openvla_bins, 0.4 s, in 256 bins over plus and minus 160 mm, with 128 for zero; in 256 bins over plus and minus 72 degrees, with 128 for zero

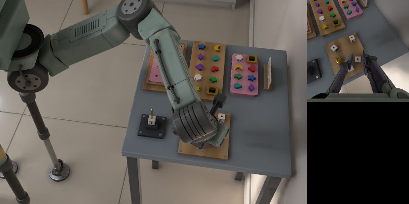R 158 79 1076, 32 16 93, 83 44 -35, 27. Camera 1781, -1 -62 -79

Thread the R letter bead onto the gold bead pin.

129 139 142 128 128 128 57
